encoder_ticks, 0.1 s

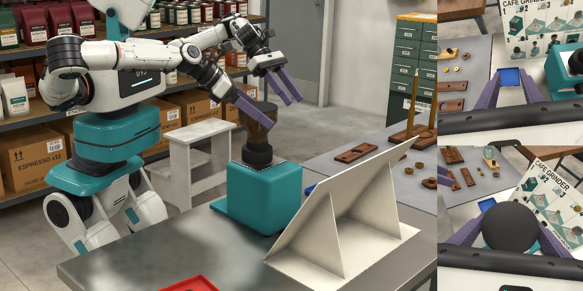R joints 125 36 -113 109 -99 41 48, 571 -29 302, 63 45 -64, 58 -81 0, 105. L joints 124 60 -109 120 73 -57 -128, 558 210 288, 72 -19 -67, -26 -97 0, 44. Torso joints 272. Base. Camera 1128 -1237 729, -47 81 -36, 87 50 -1
3473,2454,768,3283,921,2511,2598,105,3457,2734,807,3410,2883,1395,595,44,272,0,0,2048

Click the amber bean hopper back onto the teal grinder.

3472,2446,753,3280,924,2505,2599,95,3456,2733,807,3406,2885,1396,593,44,272,0,0,2048
